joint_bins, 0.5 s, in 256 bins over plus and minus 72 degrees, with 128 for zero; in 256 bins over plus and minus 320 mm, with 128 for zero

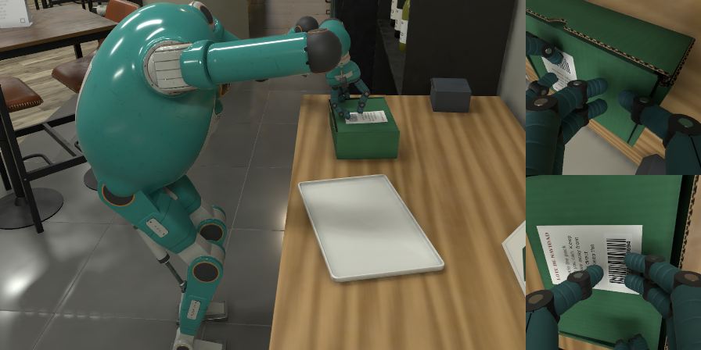R joints 118 45 -84 103 80 -82 -91, 526 -27 884, 29 -3 -96, -96 6 -29, 19, tips 0 -18 145, 12 18 147, -12 18 147. L joints 57 39 -15 123 56 -90 -27, 513 80 884, 41 -51 -76, 4 84 -55, 9, tips 0 13 145, 12 -14 147, -12 -13 146. Torso joints 394. Base. Camera 250 -1407 1487, 1 86 -50, 100 -3 -3

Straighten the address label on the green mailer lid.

128 122 128 116 129 129 121 68 128 128 128 128 127 128 128 128 128 128 128 128 128 128 128 128 59 128 128 128 128 128 128 128 128 128 128 128 128 128
